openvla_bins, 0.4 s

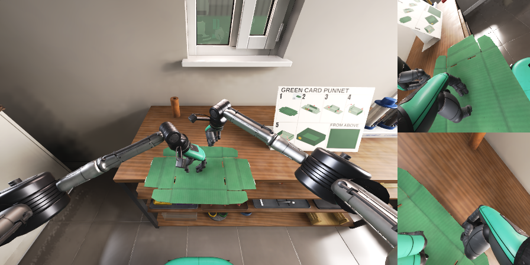R 58 72 634, 7 95 31, -17 -29 94, 0, tips 21 44 80, 16 58 127, 6 44 74, -10 40 66, -22 38 60. L -23 155 558, -18 77 62, -94 5 -34, 27, tips 15 -24 124, 23 -65 125, 6 -68 125, -10 -40 66, -22 -39 59. Base. Head 0 35. Camera 508, 0 -74 -67

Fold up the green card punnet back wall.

128 135 105 161 126 133 0 128 128 128 128 125 127 128 128 128 128 128 128 128 128 128 128 128 128 128 128 128 100 128 128 128 128 126 128 128 127 128 128 128 128 128 128 128 128 128 128 128 128
